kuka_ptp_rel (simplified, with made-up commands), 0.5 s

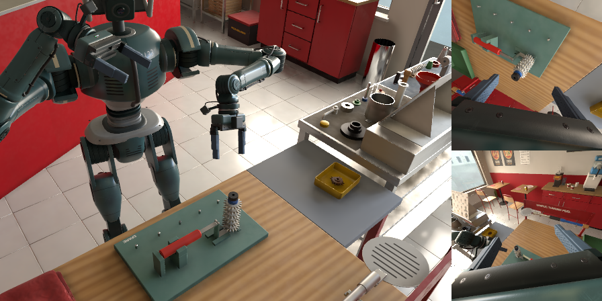R joints 90 40 -35 120 -103 82 26, 438 -87 588, 69 62 -37, 70 -70 14, 110. L joints 85 62 -82 130 -111 73 -93, 440 187 253, 45 -19 -87, -22 92 -31, 110. Torso joints 451. Base. Camera 1228 -327 977, -67 43 -61, 50 86 5

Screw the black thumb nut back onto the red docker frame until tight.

R: PTP_REL {A1 0.12, A2 -0.06, A3 -0.03, A4 0.08, A5 -0.02, A6 0.08, A7 0.14}
L: PTP_REL {A1 -1.20, A2 3.73, A3 0.86, A4 4.71, A5 -3.24, A6 -1.90, A7 7.27}
